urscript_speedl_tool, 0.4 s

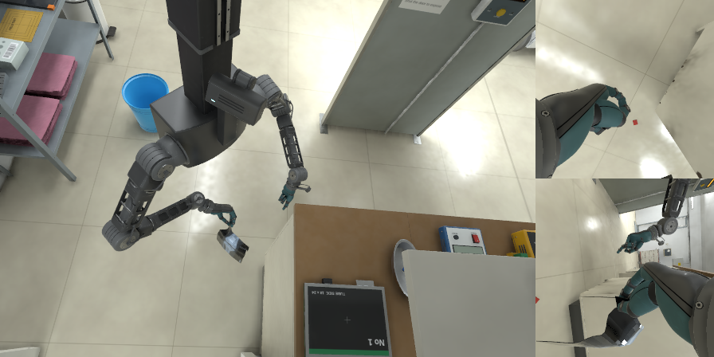R 39 1512 447, 40 70 -59, 87 -10 47, 0, tips 16 41 124, 22 53 125, 4 50 125, -12 47 121. L 303 1556 551, -46 47 -76, -23 -88 -40, 0, tips 33 -78 94, 28 -110 121, 6 -40 64, -10 -37 59. Base. Camera 1910, 13 90 42, 99 -15 0

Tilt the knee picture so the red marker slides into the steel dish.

speedl(in_tool([0.063, -0.008, 0.062, 0.00, 0.00, 0.00]), a=5) # right
rq_move(255) # right
set_thumb([0.000, 0.000, 0.000]) # right
set_index([0.000, 0.000, 0.000]) # right
set_middle([0.000, 0.000, 0.000]) # right
set_ring([0.000, 0.000, 0.000]) # right
speedl(in_tool([0.000, -0.081, 0.041, 0.00, 0.00, 0.00]), a=5) # left
rq_move(255) # left
set_thumb([0.000, 0.000, 0.000]) # left
set_index([0.000, 0.000, 0.000]) # left
set_middle([0.000, 0.000, 0.000]) # left
set_ring([0.000, 0.000, 0.000]) # left
set_base([0.000, 0.000, 0.000])
